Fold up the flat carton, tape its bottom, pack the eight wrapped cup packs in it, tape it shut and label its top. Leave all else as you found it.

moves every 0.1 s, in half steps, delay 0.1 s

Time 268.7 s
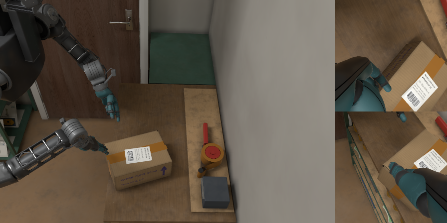C549 R420797441458590487576542550029t556603574i526641600m504653602r482645597e352749379 L452782480527541413479414453041t515492624i515414625m506457574r490460566e409793579

R459628520487546490500
R467624517487540490500e478530509
R499590518493526493500e506538517
R536550519e529546524
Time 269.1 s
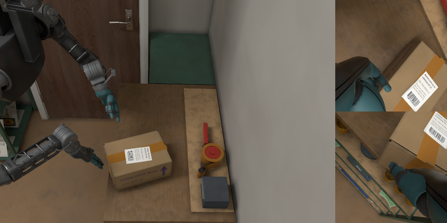C549 R412822445459591492589541520029t556603574i526641600m504653602r482645597e346754380 L452782480527541413479414453041t515492624i515414625m506457574r490460566e409793579

R552518518
R546506515
R540500514m500501499
R536498513
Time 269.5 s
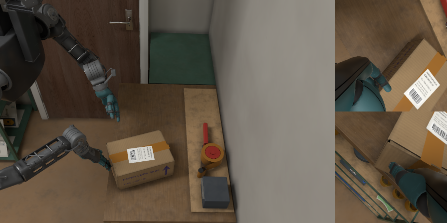C549 R421826448460591492590541518028t556603574i526641600m504652603r482645597e352762385 L452782480527541413479414453041t515492624i515414625m506457574r490460566e409793579

R523496509m500501498
R502490500
R469472487m500502498
R445452478m500501499
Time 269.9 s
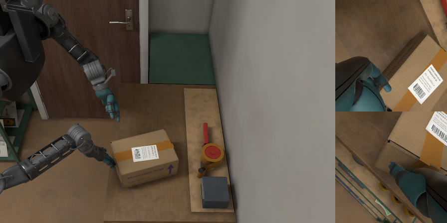C549 R424824450460591492590540518029t556603574i526641600m504653602r482645597e356765387 L452782480527541413478414453041t515492624i515414625m506457574r490460566e409793579

R429434474m500500501
R433430474
R456452483
Rm500500499
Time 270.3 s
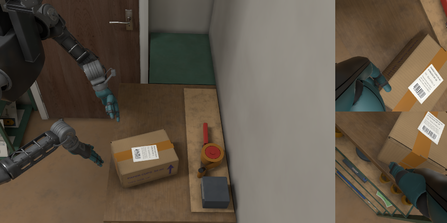C549 R411812445461592492590540518029t556603574i526641600m504654602r482645597e346752379 L452782480527541413479414453041t515492624i515414625m506457574r490460566e409793579

R498498502m500501498
Rm500500499
Rm500500501
hold
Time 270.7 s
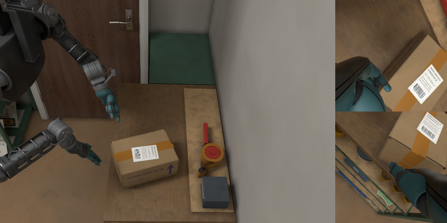C549 R410811445460592492590540518029t556603574i526641600m504654601r482645597e344750378 L452782480527541413479414453041t515492624i515414625m506457574r490460566e409793579

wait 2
Rm500501499
Ri501500500m500501498
hold
Ri500500499
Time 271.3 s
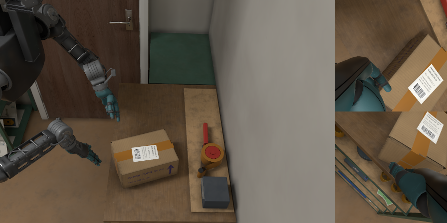C549 R410811445460591492590540518029t556603574i526641600m504654601r482645597e344750378 L452782480527541413479414453041t515492624i515414625m506457574r490460566e409793579

Rm500501498
Ri500500499
Ri500505494
hold
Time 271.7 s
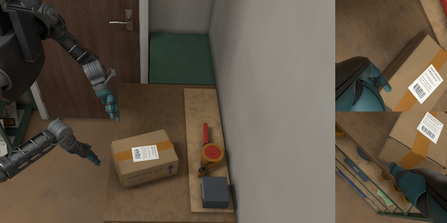C549 R410811445460591492590540518026t556603574i526638603m504651605r482645597e344750378 L452782480527541413479414453041t515492624i515414625m506457574r490460566e409793579

Rm500503497
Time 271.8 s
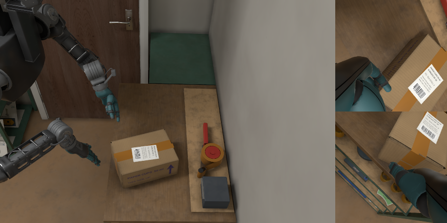C549 R410811445460591492590540518026t556603574i526638603m504651605r482645597e344750378 L452782480527541413479414453041t515492624i515414625m506457574r490460566e409793579

hold
Ri501500500m500503496
Rm500502497
Rm500500499
Ri500500499m500499501
hold
hold
Ri500505494
done
